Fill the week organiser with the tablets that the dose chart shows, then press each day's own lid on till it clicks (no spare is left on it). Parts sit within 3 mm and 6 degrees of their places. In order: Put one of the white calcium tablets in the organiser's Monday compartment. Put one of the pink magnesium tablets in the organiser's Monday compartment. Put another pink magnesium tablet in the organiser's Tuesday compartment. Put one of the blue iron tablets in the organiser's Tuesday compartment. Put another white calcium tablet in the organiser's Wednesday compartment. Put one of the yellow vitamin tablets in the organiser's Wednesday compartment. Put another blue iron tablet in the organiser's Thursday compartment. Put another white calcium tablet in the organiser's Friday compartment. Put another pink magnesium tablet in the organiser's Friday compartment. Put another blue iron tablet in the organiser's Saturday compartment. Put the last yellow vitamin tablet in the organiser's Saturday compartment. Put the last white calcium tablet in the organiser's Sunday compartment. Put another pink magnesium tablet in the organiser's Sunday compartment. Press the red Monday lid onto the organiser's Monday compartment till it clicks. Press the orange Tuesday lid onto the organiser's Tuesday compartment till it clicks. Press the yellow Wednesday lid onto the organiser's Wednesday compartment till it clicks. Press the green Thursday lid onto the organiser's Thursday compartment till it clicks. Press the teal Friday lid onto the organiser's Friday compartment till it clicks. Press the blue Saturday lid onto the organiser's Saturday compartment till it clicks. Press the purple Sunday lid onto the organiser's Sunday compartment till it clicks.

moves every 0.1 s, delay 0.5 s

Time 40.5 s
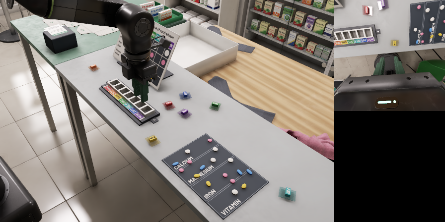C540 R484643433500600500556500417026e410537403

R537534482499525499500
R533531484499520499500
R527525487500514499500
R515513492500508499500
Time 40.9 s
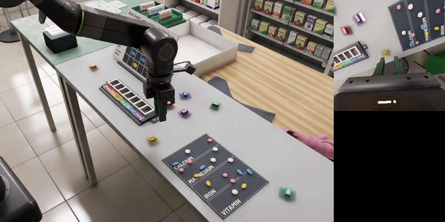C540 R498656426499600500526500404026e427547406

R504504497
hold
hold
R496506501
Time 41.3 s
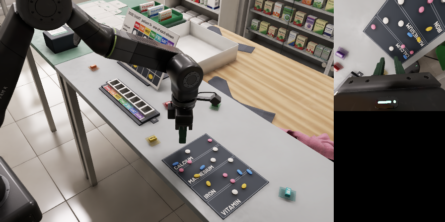C540 R514670419500600500493500400026e441558406

R494513502
R495515501
R497512500
R498508500
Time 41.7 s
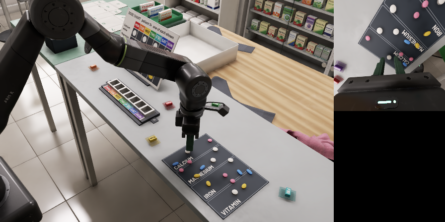C540 R516673418500600500489500401026e442559406

R499505500501500500500
R499502500
hold
hold
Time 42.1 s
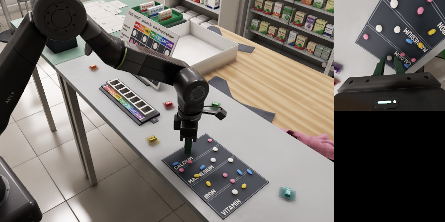C540 R515678418500600500489500401026e444561407

R499499500500500500486
hold
R498500500
hold
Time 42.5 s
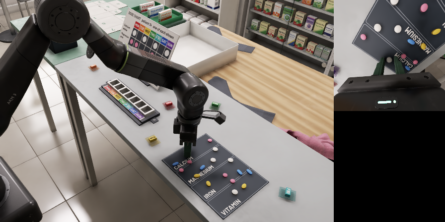C540 R515680418500600500489500401026e444562407

hold
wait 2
R499499500500500500497
hold
hold
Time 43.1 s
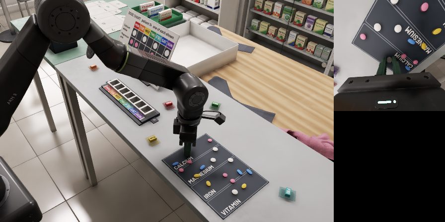C540 R515680418500600500489500401015e445562407

R499489501
R498480504
R492475517500502499500
R485478531500505500500
R480485543499508500500
R479494548500510500500
R477499549500511500500
R476499548500512500500
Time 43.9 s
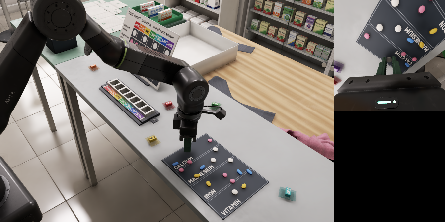C540 R514674421500600500488500401015e441559407

R475499548500512500500
R475499547501511500500
R473500546501511500500
R472499546500511500500
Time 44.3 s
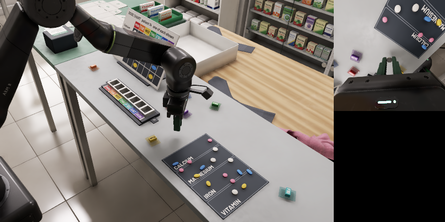C540 R505670441500600500474500403015e434557416

R471499545500511500500
R470499544501511500500
R468499543501511500500
R466499542500511500500
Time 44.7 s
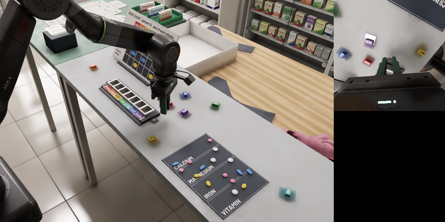C540 R494670461500600500457500409015e428557426

R464499540500512500500
R462499537501512500500
R459500534501511500500
R457500531500511500500
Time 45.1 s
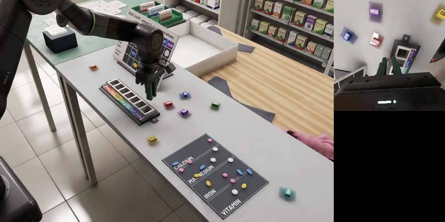C540 R481670481500600500443500418015e420559435

R454500526500509500500
R455502520501507500500
R466507512501505501500
R480511505
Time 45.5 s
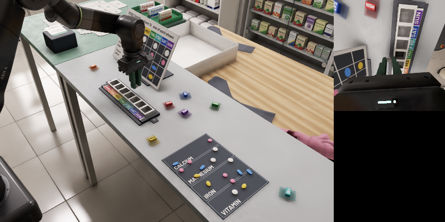C540 R465670497500600500430500429015e411559443

R492508500
R497502499
hold
R500499499
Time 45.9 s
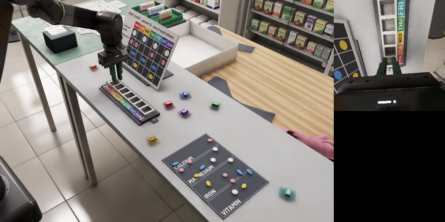C540 R446673507500600500422500438015e402558447

hold
hold
R501499498
hold
hold
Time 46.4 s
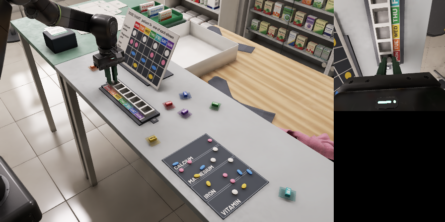C540 R445674507500600500422500438015e401559448

hold
R501501499
R501503499500500499506
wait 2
R500499499
R501498498
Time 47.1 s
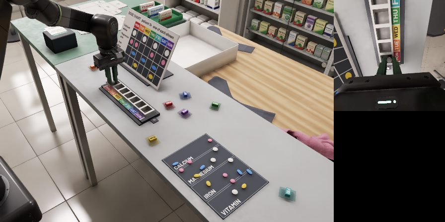C540 R445674507500600500422500438015e401559448

R507491493
R515484485500500500503
R527487475
R536493468
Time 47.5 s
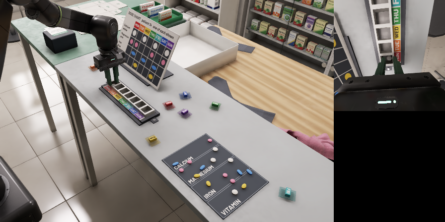C540 R445675507500600500422500438021e401559448

R540498464
R541499463
R540499463
R540499464
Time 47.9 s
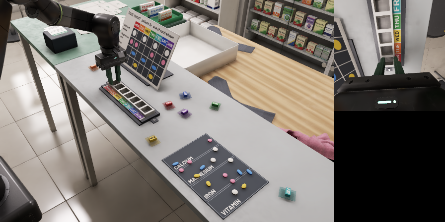C540 R450671503500600500422500438024e404557444

R540499464
R540499464
R540499463
R540499464
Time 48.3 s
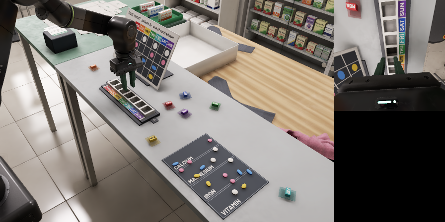C540 R468670488500600500422500438024e414556437

R540500464
R540499464
R539499464
R539499464
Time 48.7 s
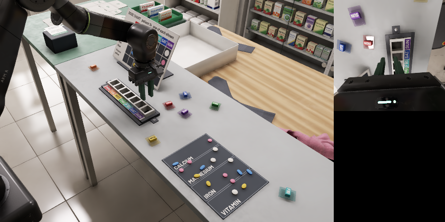C540 R485670473500600500422500438024e424557430

R540499465
R540500465
R539500464
R538500465
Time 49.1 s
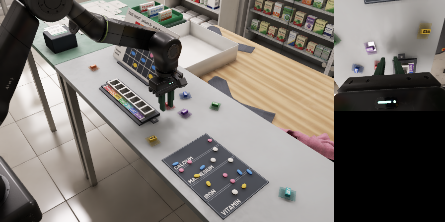C540 R503670457500600500422500438024e434561423

R534503469
R528506474
R516505485
hold
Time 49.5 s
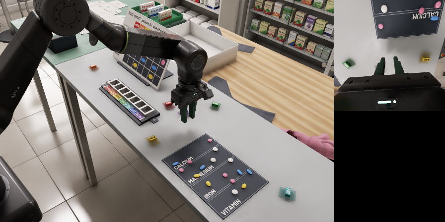C540 R521670442500600500422500438024e445567417

hold
hold
R499499500
hold
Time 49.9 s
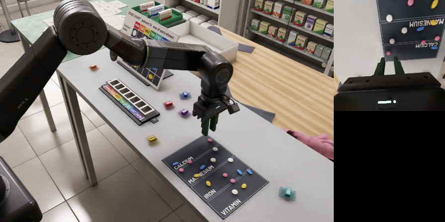C540 R535672430500600500422500438024e453574412

hold
R498499501
hold
hold
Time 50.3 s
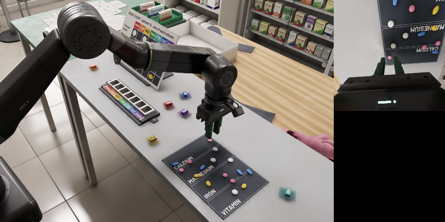C540 R535672429500600500422500438024e452574412

hold
R497506502
R495513504
R495515503
R497512501
R499509500
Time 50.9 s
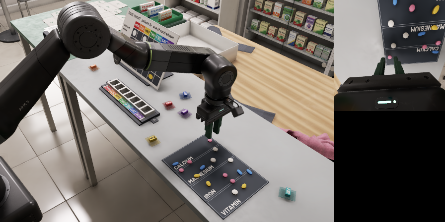C540 R535673430500600500422500438024e452574412

R499505500
R499501500500500500500
hold
hold
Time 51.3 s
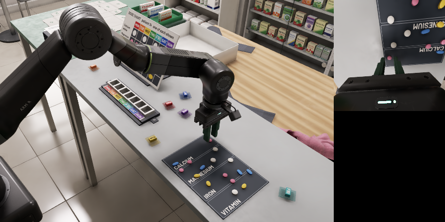C540 R534678431500600500422500438024e453576413

R499499500500500500487
hold
R499500500
hold
hold
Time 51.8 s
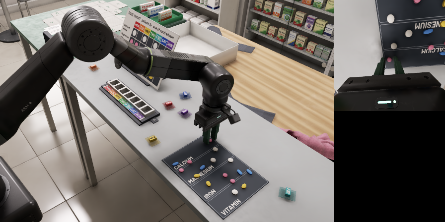C540 R534680431500600500422500438024e454577413

R498499500500500500497
hold
hold
R499499500
hold
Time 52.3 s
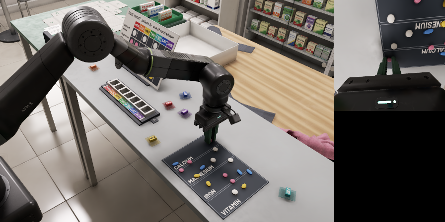C540 R534680431500600500422500438013e454577413

hold
R498490500
R496480503
R486475513
R475477525
R467485534
R463494537
R461499538
R461499538
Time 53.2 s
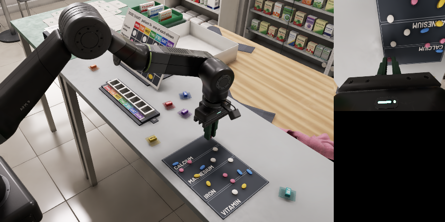C540 R532674433500600500422500438013e451573414

R461499538
R461499538
R461499537
R461499537
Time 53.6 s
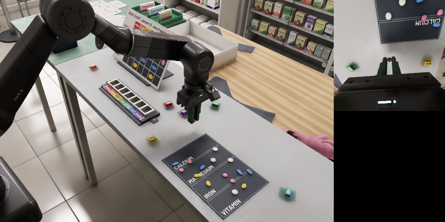C540 R517670448500600500422500438013e441566421

R461499537
R461499536
R461499536
R460499536
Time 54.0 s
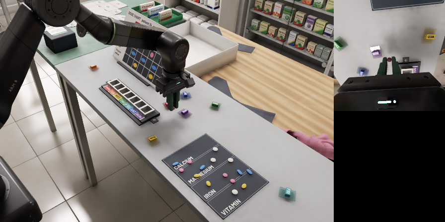C540 R498670467500600500422500438013e431561428

R459499536
R459499535
R459500534
R459500533
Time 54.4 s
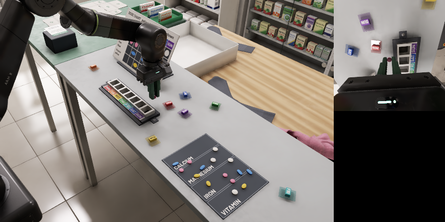C540 R483670481500600500422500438013e421559435

R459501532
R461503530
R471509521
R484513510
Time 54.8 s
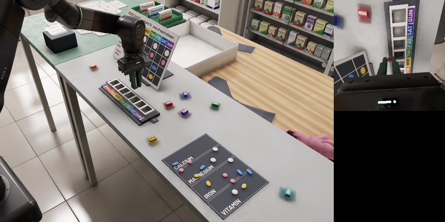C540 R466670496500600500422500438013e412559442

R494509502
R498503500
hold
R500499499
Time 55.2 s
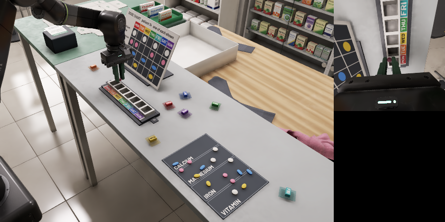C540 R450672509500600500422500438013e403561448

hold
hold
R501499498
hold
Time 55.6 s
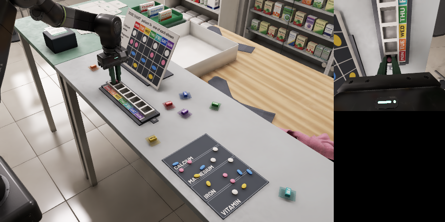C540 R448675510500600500422500438013e403562450

hold
hold
R500499498500500500506
hold
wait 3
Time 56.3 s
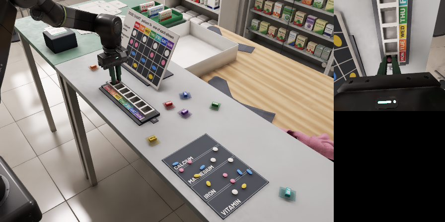C540 R448675509500600500422500438013e403562449

hold
R503495495
R508487486
R516485474500500500505
R524490461
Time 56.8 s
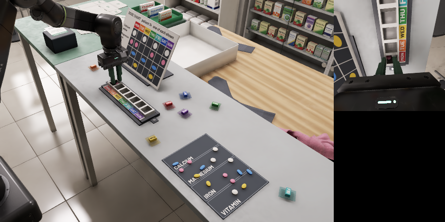C540 R449675509500600500422500438019e403562449

R530496454
R531498452
R530499452
R530499452
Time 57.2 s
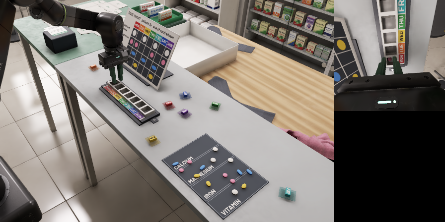C540 R452671504500600500422500438019e404558445

R530499452
R530499453
R530500453
R530500453
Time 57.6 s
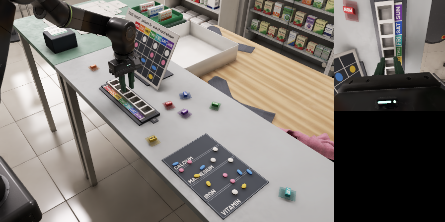C540 R465670484500600500422500438024e411554435

R530499452
R530499452
R530499453
R530499453
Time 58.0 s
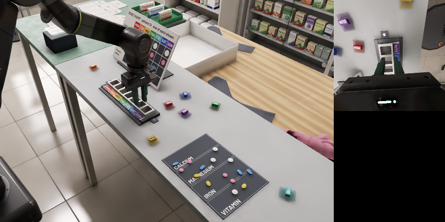C540 R479670464500600500422500438024e419551426

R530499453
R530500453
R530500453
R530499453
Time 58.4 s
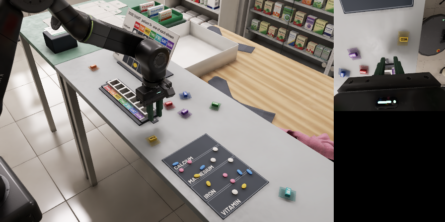C540 R492670443500600500422500438024e427551417

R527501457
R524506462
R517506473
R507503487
